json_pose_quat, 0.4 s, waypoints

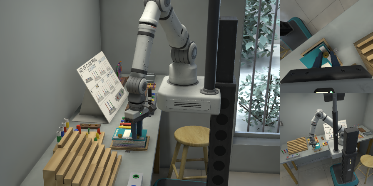R 222 433 847, 0 0 -100, 44 90 0, 26. Base. Camera -53 1874 1531, 17 -93 -32, -98 -18 0
{"arm": {"position": [0.222, 0.433, 0.847], "rotation": [0.001, 0.225, 0.974, 0.000], "gripper": 0.026}, "base": [0.000, 0.000, 0.000]}

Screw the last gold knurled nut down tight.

{"arm": {"rotation": [0.001, -0.223, 0.975, 0.001]}}
